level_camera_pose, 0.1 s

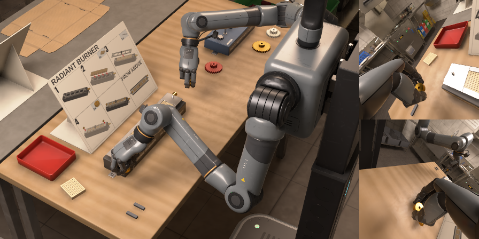R 46 1358 1647, -1 100 0, -16 0 -99, 17, tips 17 28 123, 25 61 124, 6 62 124, -14 43 56. L -170 1356 1217, -1 100 1, 89 0 45, 18, tips 16 -27 123, 25 -61 124, 6 -62 124, -14 -43 57. Camera 2277, 0 69 73, 100 0 0
R512840662499600500484500401017t500500500i500500500m500500500r500500500 L457839554499600501589500545018t500500500i500500500m500500500r500500500

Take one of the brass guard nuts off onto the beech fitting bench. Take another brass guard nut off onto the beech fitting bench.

R514845664499600500472500404003t501514496i500494498m500492497 L459844551499600501595500531003t501486496i500507498m500507497
